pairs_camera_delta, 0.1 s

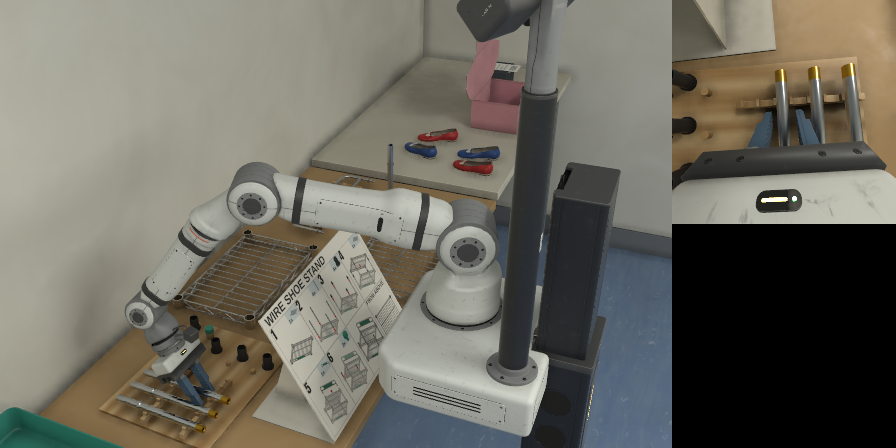R -285 363 1706, 48 84 24, -44 47 -76, 32. Base. Camera 1196, -3 -86 -51

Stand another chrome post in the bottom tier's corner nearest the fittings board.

position x=+0 y=+0 z=+0 rotation rx=+0.0 ry=+0.0 rz=+0.1 grip=-32
